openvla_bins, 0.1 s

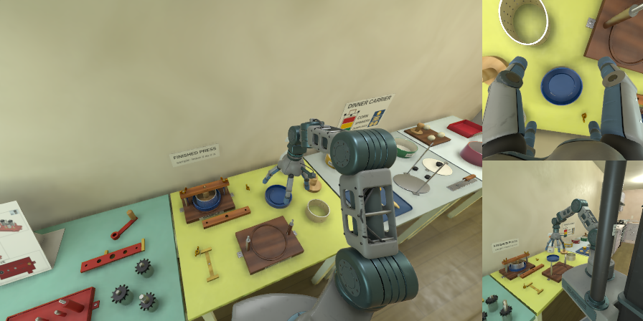R 200 104 871, -5 75 66, -99 -14 8, 160, tips 0 -93 158, 93 0 158, 0 93 158, -93 0 158. Base. Camera 1520, 0 -74 -68

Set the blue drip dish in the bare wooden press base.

125 133 138 129 129 127 255 128 128 128 128 128 128 128 128 128 128 128 128 128 128 128
